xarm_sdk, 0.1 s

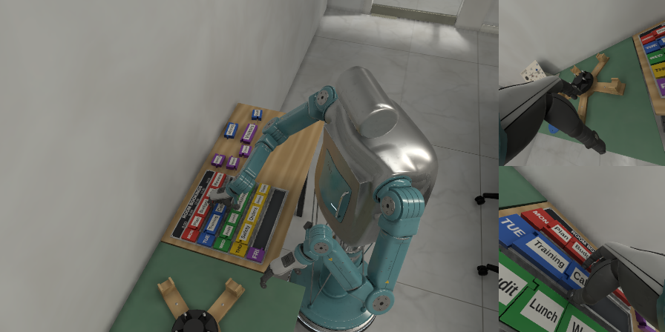R 500 -223 26, 0 1 -100, 81 -59 0, 30, tips 15 16 124, 15 77 125, 7 45 62. L 402 237 227, 0 0 -100, -100 0 0, 96, tips 15 12 123, 21 -106 124, 4 -106 125. Base. Camera 656 804 1450, -18 -64 -75, -96 29 -2
right.set_servo_cartesian([500.2, -223.1, 26.1, -179.8, -0.4, 53.8])
right.set_gripper_position(269)
right.move_thumb(14.6, 15.6, 124.3)
right.move_index(15.0, 77.0, 125.1)
right.move_middle(6.7, 45.1, 62.3)
left.set_servo_cartesian([401.7, 237.4, 227.1, -180.0, 0.0, -90.0])
left.set_gripper_position(850)
left.move_thumb(15.2, 12.0, 123.1)
left.move_index(21.2, -105.7, 124.2)
left.move_middle(4.1, -106.2, 125.3)
base.move(0.0, 0.0, 0.0)

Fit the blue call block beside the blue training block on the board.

right.set_servo_cartesian([500.4, -223.1, 26.0, -179.8, -0.4, 53.8])
right.set_gripper_position(283)
right.move_thumb(14.6, 13.6, 124.3)
right.move_index(15.0, 78.0, 125.0)
right.move_middle(6.7, 45.1, 62.2)
left.set_servo_cartesian([401.6, 237.5, 227.0, -180.0, 0.0, -90.0])
